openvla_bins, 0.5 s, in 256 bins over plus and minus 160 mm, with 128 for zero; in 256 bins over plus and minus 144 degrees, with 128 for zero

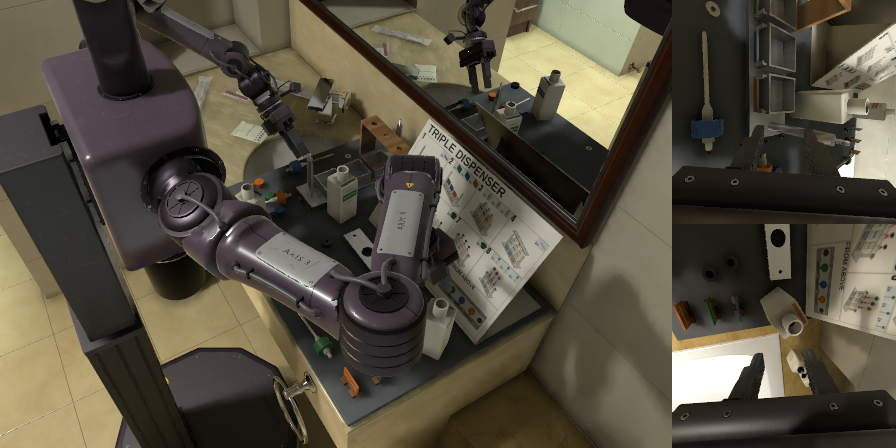R 177 126 1042, 29 68 67, 83 -53 18, 46. L -91 -186 1476, 55 82 18, 31 0 -95, 46. Base. Camera 1080, 1 -68 -73

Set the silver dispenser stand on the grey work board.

128 128 128 128 128 128 107 125 137 115 148 169 129 106 128 128 128
